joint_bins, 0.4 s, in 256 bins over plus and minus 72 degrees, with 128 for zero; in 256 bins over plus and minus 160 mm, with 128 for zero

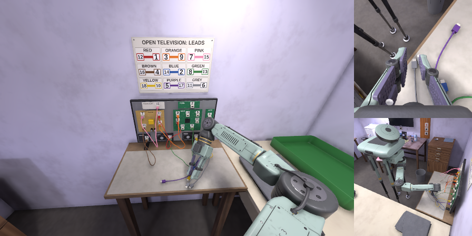R joints 67 96 -89 90 134 -108 -94, 620 -98 78, -51 43 -75, 78 60 -18, 22. Torso joints 602. Base. Head -3 27. Camera 248 -5 562, 89 -5 -45, -5 -100 0

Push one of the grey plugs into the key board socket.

127 129 125 127 126 127 124 46 128 128 128 128 128 128
